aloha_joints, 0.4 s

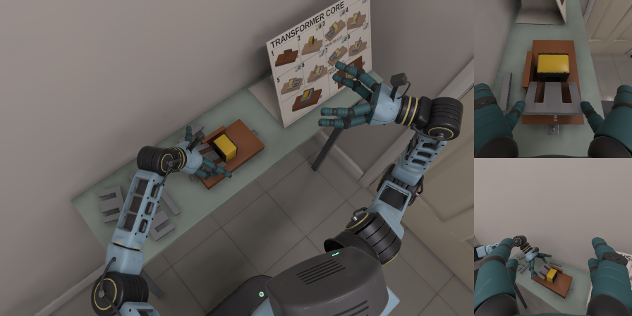R joints 12 54 64 133 -75 88 -83, 346 -343 416, 85 50 -15, 50 -86 -5, 112, tips 19 -66 131, 19 66 131, -19 66 131, -19 -66 131. L joints 68 7 -63 71 -95 68 -127, 523 -140 82, 0 -68 -73, -100 0 0, 112, tips 19 92 115, 19 -92 116, -19 -52 130, -19 52 130. Torso joints 593. Base. Camera 141 153 1075, 29 -32 -90, -64 -77 7
[1.179, 0.118, -1.104, 1.234, -1.654, 1.179, -2.214, 1.00, 0.019, 0.092, 0.115, 0.019, -0.092, 0.116, -0.019, -0.052, 0.130, -0.019, 0.052, 0.130, 0.210, 0.951, 1.122, 2.313, -1.302, 1.536, -1.444, 1.00, 0.019, -0.066, 0.131, 0.019, 0.066, 0.131, -0.019, 0.066, 0.131, -0.019, -0.066, 0.131, 0.593, 0.000, 0.000, 0.000]

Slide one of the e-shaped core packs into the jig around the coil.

[1.135, 0.125, -1.124, 1.223, -1.666, 1.139, -2.250, 1.00, 0.019, 0.092, 0.115, 0.019, -0.092, 0.116, -0.019, 0.004, 0.118, -0.019, -0.004, 0.118, 0.210, 0.950, 1.123, 2.313, -1.302, 1.536, -1.444, 1.00, 0.019, -0.066, 0.131, 0.019, 0.066, 0.131, -0.019, 0.066, 0.131, -0.019, -0.066, 0.131, 0.594, 0.000, 0.000, 0.000]
